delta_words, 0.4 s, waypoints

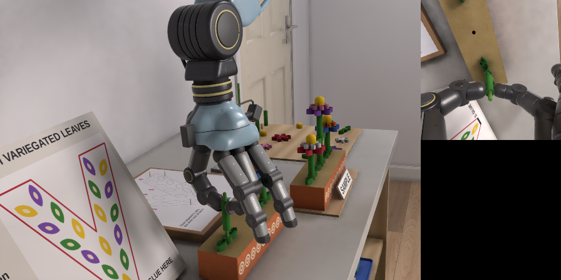R 2 334 714, 5 100 -4, 68 -6 -73, 8, tips 0 -19 158, 30 100 174, 0 13 160, -30 100 173. Camera 442, -2 29 96, 100 7 0

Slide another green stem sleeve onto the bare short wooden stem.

R right 1 down 12 tipaway 0 close 8t500502499i500500500m500496498r500500500
